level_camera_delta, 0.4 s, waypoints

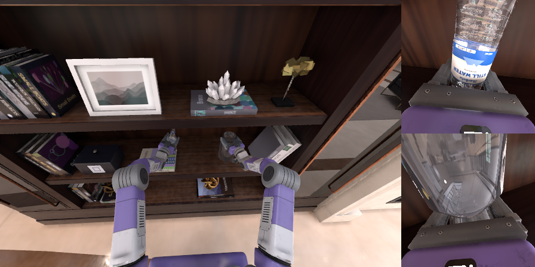R 186 674 695, -37 0 93, -93 0 -37, 85. L -189 673 700, 25 0 97, -93 -27 24, 66. Camera 907, 0 67 74, 100 0 0

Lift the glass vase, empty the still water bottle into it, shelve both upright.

R451497482500499500490 L599481517509518526494
